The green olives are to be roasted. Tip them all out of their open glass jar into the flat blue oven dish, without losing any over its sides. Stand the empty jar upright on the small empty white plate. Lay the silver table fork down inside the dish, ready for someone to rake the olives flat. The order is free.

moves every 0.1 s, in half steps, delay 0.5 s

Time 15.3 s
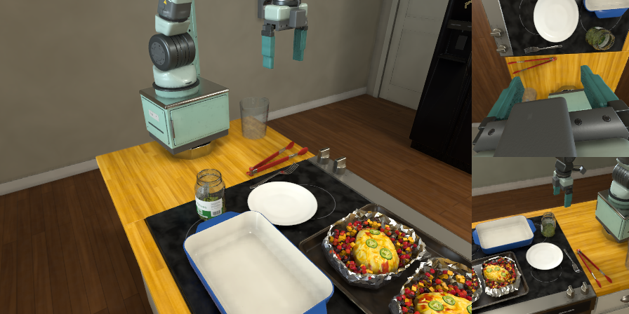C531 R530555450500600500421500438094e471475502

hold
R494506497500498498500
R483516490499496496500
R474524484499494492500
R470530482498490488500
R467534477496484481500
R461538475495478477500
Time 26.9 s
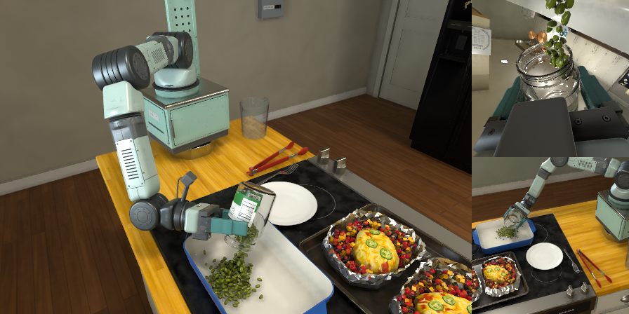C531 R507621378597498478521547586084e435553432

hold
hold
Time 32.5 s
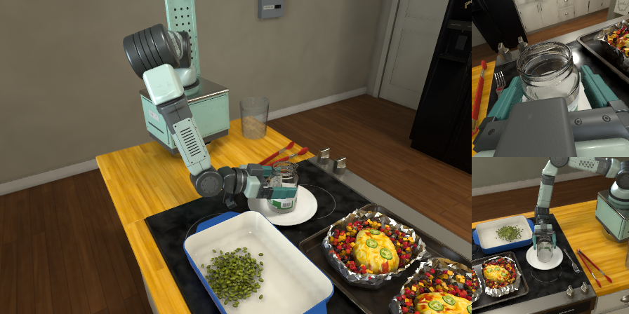C531 R534633432592526528529500404094e454543432

R440498510488494531460
R440500526486492532460
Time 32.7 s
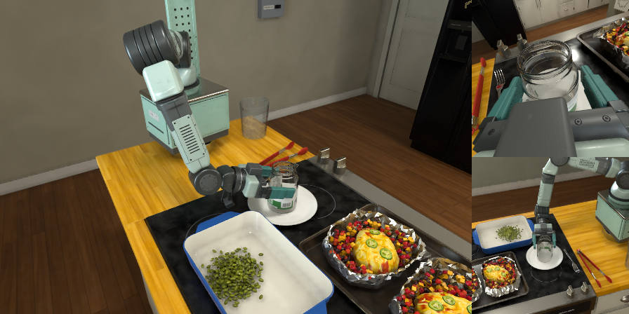C531 R533633431591530528529500404094e455540433

R449502538484492532460
R461502549486490532460
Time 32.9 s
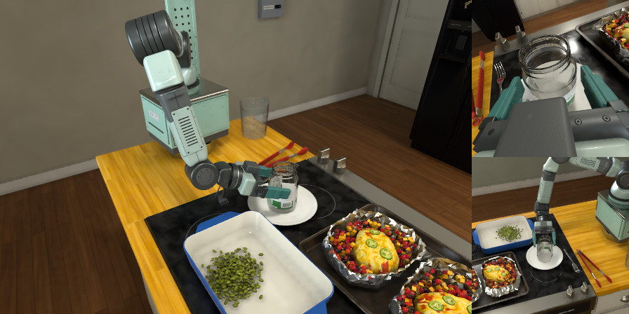C531 R529633430588539527529500404094e456534435

R475504555486490530473
R488504559486492532500
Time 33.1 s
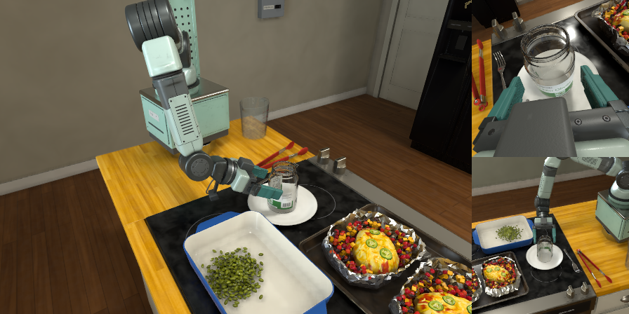C531 R523633429583549526530500404094e456527437

R502506559486492532500
R515508556486490532500e563466545
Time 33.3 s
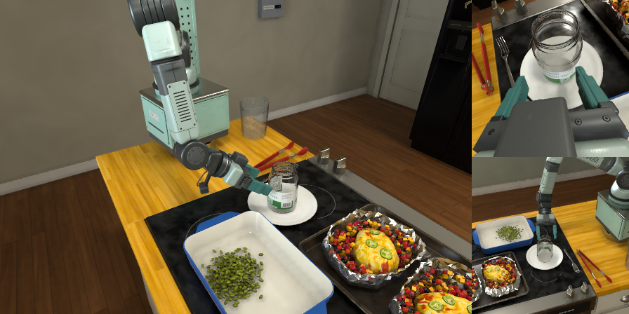C531 R514633433574563524533498406064e458517442

R524510551486490532500e573472546
R528512546484492532500e578480551
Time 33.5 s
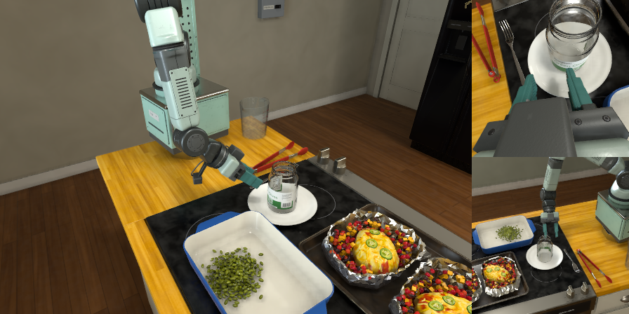C531 R512633437567571523536497407042e459514444

R532514545484492532500e588486556
R535516541486492530500e604494570
